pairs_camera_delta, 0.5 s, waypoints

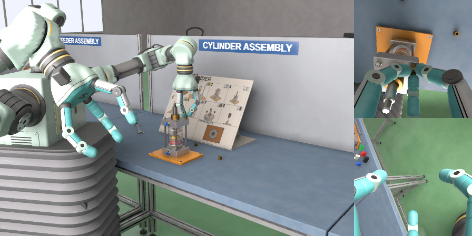R -117 30 698, 63 77 -5, -68 59 43, 86, tips 0 -51 147, 45 25 147, -45 25 147. L 33 -19 1444, 2 97 24, 100 0 -7, 8, tips 0 13 147, 10 -6 146, -10 -5 147. Base. Camera 504, -2 -97 -24

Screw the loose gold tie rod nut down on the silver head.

R: position x=+2 y=+0 z=+0 rotation rx=-0.1 ry=+0.0 rz=+0.1 grip=+1 thumb thumb_x=+0 thumb_y=-1 thumb_z=+0 index index_x=+0 index_y=+0 index_z=+0 middle middle_x=-1 middle_y=+0 middle_z=+0 | L: position x=+1 y=-4 z=-1 rotation rx=+0.6 ry=+12.3 rz=+3.4 grip=-8 thumb thumb_x=+0 thumb_y=-3 thumb_z=-1 index index_x=+0 index_y=+0 index_z=+1 middle middle_x=+2 middle_y=-1 middle_z=-1 | base forward=+0 left=+0 turn_left=+0.0
